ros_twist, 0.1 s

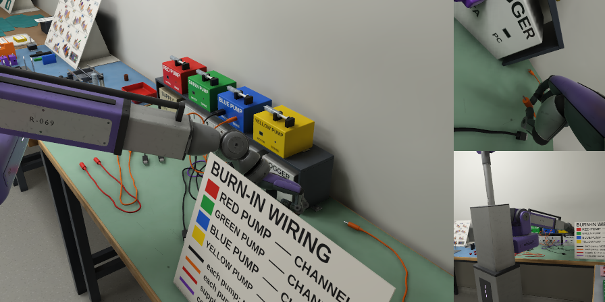R 735 -107 849, 6 -49 -87, 100 7 3, 0, tips 17 40 103, 19 61 104, 7 32 69, -8 29 64, -17 31 56. Base. Camera 443 -879 1530, 16 84 -51, 98 -19 -1

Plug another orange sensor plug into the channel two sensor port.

twist: {linear: {x: -0.117, y: 0.188, z: -0.052}, angular: {x: 0.30, y: -0.02, z: -0.41}}
gripper: {position: 0.000}
thumb: {thumb_x: 0.000, thumb_y: 0.000, thumb_z: 0.000}
index: {index_x: 0.000, index_y: 0.000, index_z: 0.000}
middle: {middle_x: 0.000, middle_y: 0.000, middle_z: 0.000}
ring: {ring_x: 0.000, ring_y: 0.000, ring_z: 0.000}
little: {little_x: 0.000, little_y: 0.000, little_z: 0.000}
cmd_vel: {linear: {x: 0.000, y: 0.000}, angular: {z: 0.00}}
